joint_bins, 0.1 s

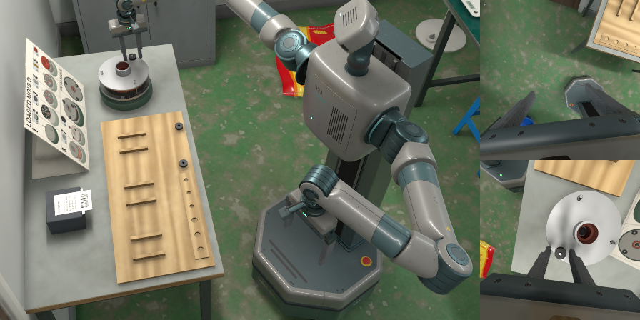R joints 59 96 -61 83 -87 89 95, 392 -771 125, 0 0 -100, 96 -29 0, 46. L joints 105 55 -78 121 -69 106 -110, 470 282 294, 0 0 -100, 0 -100 0, 128. Torso joints 676. Base. Camera 1098 757 1608, -39 -47 -79, -80 60 3

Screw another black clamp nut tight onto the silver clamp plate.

130 128 133 131 127 135 124 91 128 128 128 128 128 128 128 255 128 128 128 128
